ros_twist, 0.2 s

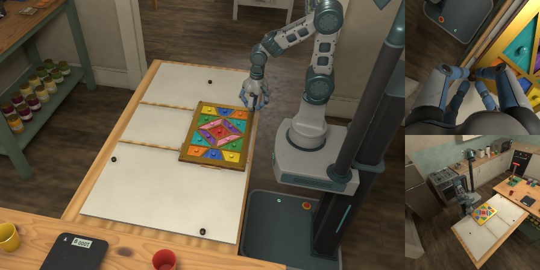R 291 -175 900, 0 0 -100, 99 -15 0, 24, tips 0 -22 157, 21 0 156, 0 21 156, -21 0 157. Base. Camera 242 1056 1894, 16 -70 -70, -98 -22 0

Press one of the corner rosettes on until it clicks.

twist: {linear: {x: 0.001, y: 0.000, z: -0.008}, angular: {x: 0.00, y: 0.00, z: 0.00}}
gripper: {position: 0.036}
thumb: {thumb_x: 0.000, thumb_y: 0.000, thumb_z: 0.000}
index: {index_x: 0.000, index_y: 0.000, index_z: 0.000}
middle: {middle_x: 0.000, middle_y: 0.000, middle_z: 0.000}
ring: {ring_x: 0.000, ring_y: 0.000, ring_z: 0.000}
cmd_vel: {linear: {x: 0.000, y: 0.000}, angular: {z: 0.00}}
